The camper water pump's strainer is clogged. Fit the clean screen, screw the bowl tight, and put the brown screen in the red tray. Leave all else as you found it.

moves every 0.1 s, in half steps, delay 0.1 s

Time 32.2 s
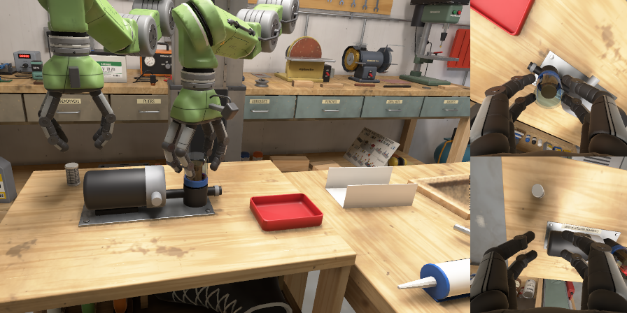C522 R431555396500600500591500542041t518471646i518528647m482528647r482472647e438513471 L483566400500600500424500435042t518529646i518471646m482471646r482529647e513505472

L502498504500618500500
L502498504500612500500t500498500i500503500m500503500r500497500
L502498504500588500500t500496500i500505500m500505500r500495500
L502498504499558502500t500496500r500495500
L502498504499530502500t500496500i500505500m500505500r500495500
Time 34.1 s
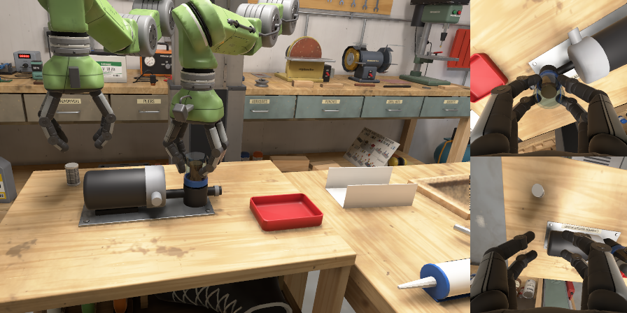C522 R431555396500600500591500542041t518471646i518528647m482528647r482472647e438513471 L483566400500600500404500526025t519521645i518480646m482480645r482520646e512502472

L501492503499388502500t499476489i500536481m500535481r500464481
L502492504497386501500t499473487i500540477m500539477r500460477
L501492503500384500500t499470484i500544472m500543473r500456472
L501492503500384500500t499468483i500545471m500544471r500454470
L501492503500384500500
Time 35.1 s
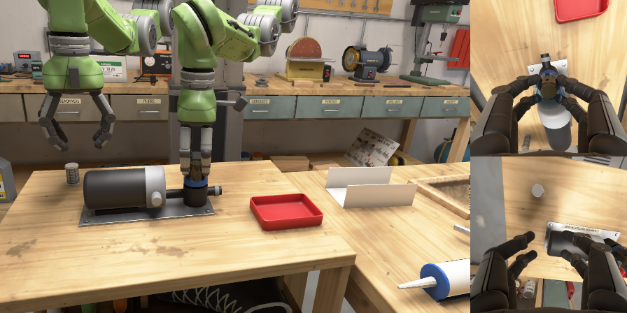C522 R431555396500600500591500542041t518471646i518528647m482528647r482472647e438513471 L483566400500600500516500401024t519520645i518480645m482481645r482520645e512508472

L503492502500386500500
L502492504498386499500
L502492504498384499500
L503492502500384500500
L503492502500386500500
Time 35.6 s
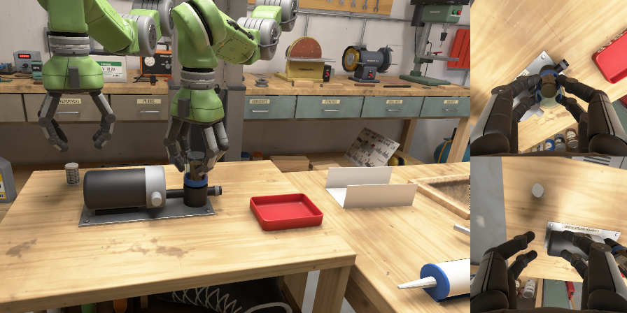C522 R431555396500600500591500542041t518471646i518528647m482528647r482472647e438513471 L483566400500600500592500462024t519520645i518480645m482481645r482520645e512510472

L502492504500386500500
L502492504498384499500
L502492504500384500500
L502492504500386500500
L502492504500386500500
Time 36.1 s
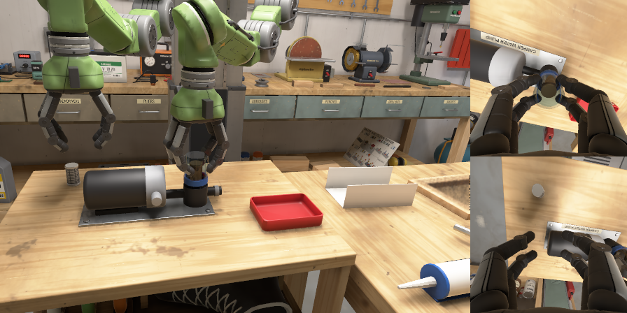C522 R431555396500600500591500542041t518471646i518528647m482528647r482472647e438513471 L483566400500600500581500558024t519520645i518480645m482481645r482520645e513511472

L502492504500384500500
L502492504500392500500t499476488i501536480m501536480r501464480
L502492504500432500500t500491497i500514495m500514495r500486495
Lt500501500i500500501m500499500r500500501
Lt500501500i500499500m500499500r500501500
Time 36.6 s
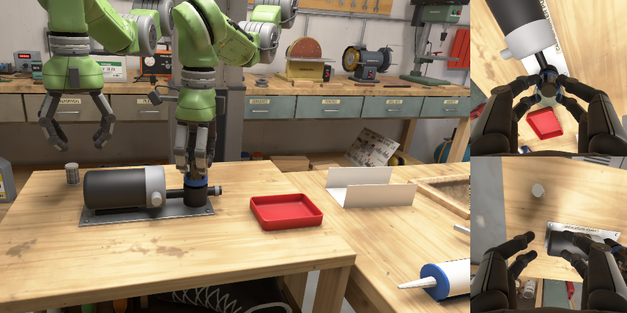C522 R431555396500600500591500542041t518471646i518528647m482528647r482472647e438513471 L483565400500600500514500599026t520521645i518479646m482480646r482521646e512512472

L502494504500502500500t500501500i500499500m500499500r500501500
L502496504500512500500t500501499i500499499m500499499r500501499
L502496504500530500500t499504500i500495500m500495500r500505500
L502498504500566500500t499506500i500494499m500493500r500506499
L502500504500598500500t499506501i500495500m500494501r500505500
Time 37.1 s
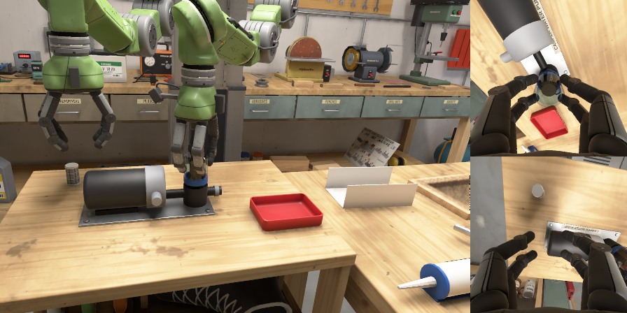C522 R431555396500600500591500542041t518471646i518528647m482528647r482472647e438513471 L483564400500600500528500596035t519525645i518475646m482475646r482526646e512512471

L502500504501614498500t499502501m500497501r500502500
L502500504501618498500
L501500506500618500500
L501498503500618500500
L501498503500618500500
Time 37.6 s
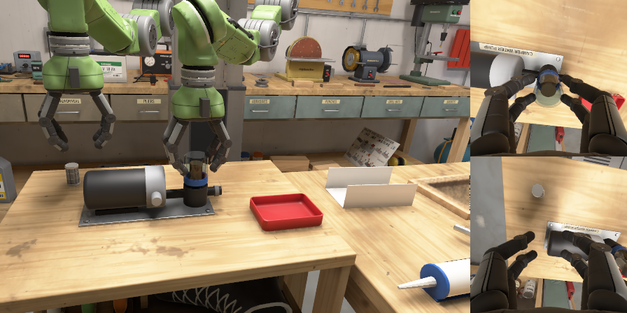C522 R431555396500600500591500542041t518471646i518528647m482528647r482472647e438513471 L483565400500600500596500528042t518529646i518471646m482471647r482529646e512511471

L502498504500618500500
L502498504500618500500
L502498504500618500500
L501498503500618500500
L501498503500618500500
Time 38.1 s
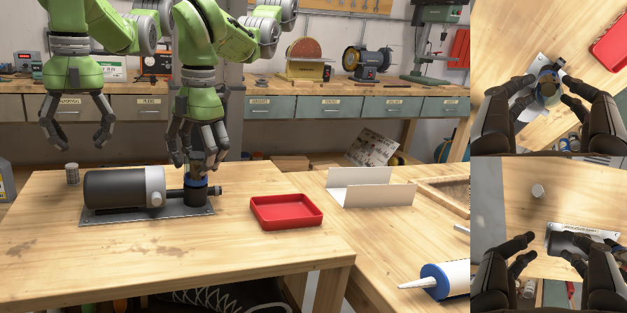C522 R431555396500600500591500542041t518471646i518528647m482528647r482472647e438513471 L483565400500600500572500431042t518528646i518471646m482471647r482529646e512509472

L502498504500618500500
L502498504500618500500
L502498504500618500500
L501498503500618500500
L502498504500618500500
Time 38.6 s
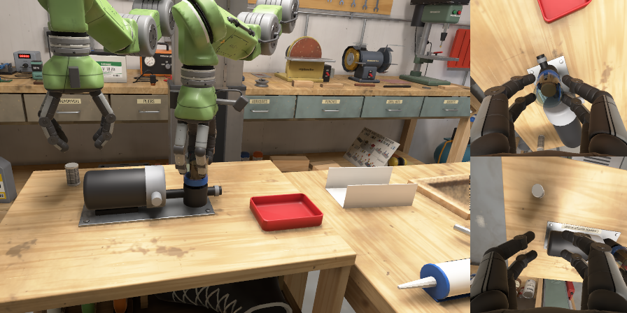C522 R431555396500600500591500542041t518471646i518528647m482528647r482472647e438513471 L483565400500600500477500403042t518528646i518471646m482471647r482529646e512507472

L502498501500618500500
L502498504500618500500
L501498503499618502500
L502498504499618502500
L502498504500612500500t500498500i500502500m500503500r500498500
